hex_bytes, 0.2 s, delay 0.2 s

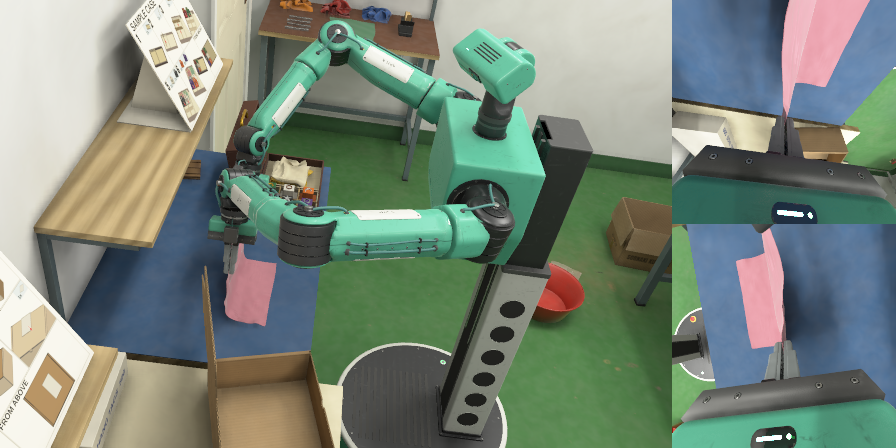R -114 1076 1389, -2 93 -38, -100 0 5, 2. L -123 1064 1171, -2 93 -38, 100 0 -5, 2. Base. Camera 2007, 8 61 79, 99 -13 0

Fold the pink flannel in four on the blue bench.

7CA89D887800800800F94835765888800800800F95800800800
